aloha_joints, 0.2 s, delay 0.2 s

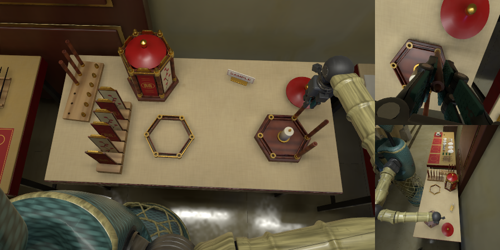R joints 109 72 55 92 95 72 13, 705 -608 219, 1 0 -100, 7 -100 0, 13. Torso joints 780. Base. Camera 156 -255 1252, 33 8 -94, 19 -98 -1
[1.902, 1.263, 0.958, 1.608, 1.660, 1.263, 0.235, 0.11, 0.780, 0.000, 0.000, 0.000]

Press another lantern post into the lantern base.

[1.888, 1.258, 0.951, 1.601, 1.659, 1.244, 0.233, 0.00, 0.780, 0.000, 0.000, 0.000]
